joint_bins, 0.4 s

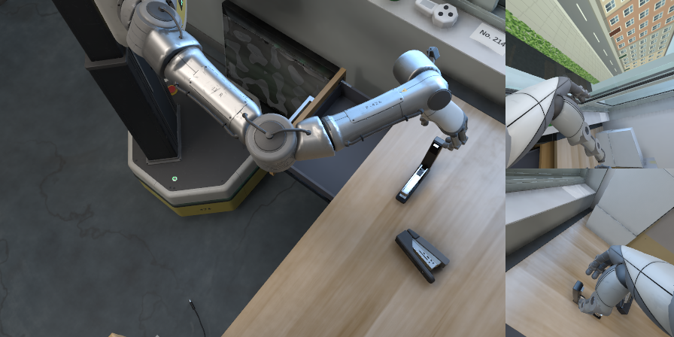R joints 59 68 -48 74 -120 77 -121, 720 -451 929, -6 14 -99, 76 -64 -13, 52, tips 13 17 134, 25 85 135, 6 85 135, -11 85 131. L joints 42 -2 -6 135 13 -95 111, 621 50 1201, 43 -90 0, -85 -41 33, 104, tips 9 10 133, 25 -112 135, 6 -113 135, -11 -113 131. Torso joints 672. Camera 360 -1054 2173, -7 41 -91, 99 -9 -11

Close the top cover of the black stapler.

156 92 93 97 81 170 137 126 128 128 128 128 128 128 128 128 128 128 128 128 128 128 127 128 127 128 128 255 128 128 128 128 128 128 128 128 128 128 128 128 128
